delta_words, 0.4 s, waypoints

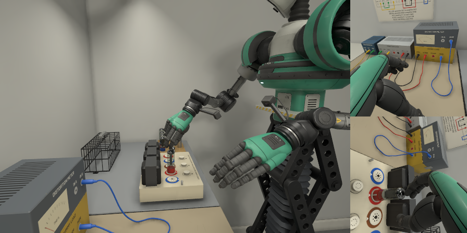R -11 243 721, -40 90 16, -46 -4 -89, 39, tips 16 19 125, 21 72 124, 6 75 126, -10 40 66, -22 39 59. L 129 210 421, -53 80 27, 72 26 64, 96, tips 15 12 123, 21 -106 124, 4 -106 125, -13 -107 122, -28 -104 102. Base. Camera 411, 0 18 98, 100 1 0

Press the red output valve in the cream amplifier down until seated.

R right 1 up 8 away 13 tipaway 2 cw 1 tipright 1 open 10t499497500i506512503m500503500r500500500l500500500 L left 2 tipaway 0 B500500500
